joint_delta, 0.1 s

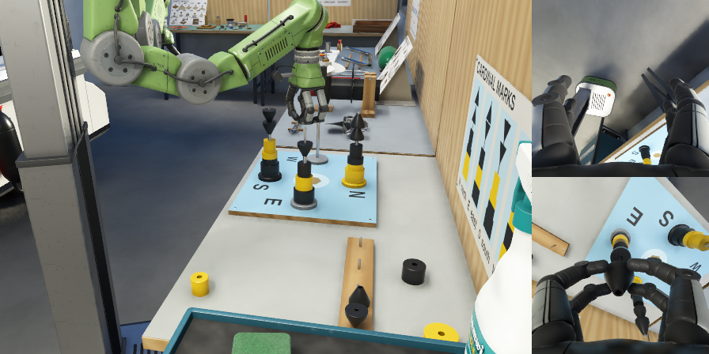R joints -18 -8 65 61 108 162 24, 485 -66 242, 0 0 -100, -21 98 0, 20, tips 17 -20 129, 18 16 130, -18 16 130, -18 -18 131. L joints 81 -11 78 48 116 152 -132, 146 623 257, 0 0 -100, 97 23 0, 126, tips 18 74 147, 18 -74 147, -18 -74 147, -18 74 147. Torso joints 807. Base. Camera 158 -1181 598, 18 90 -40, 98 -20 -1

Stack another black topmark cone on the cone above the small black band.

R493495464552513475526485t500513493i499477486m500477484r500526482 L500499501500500500500500 B500500500
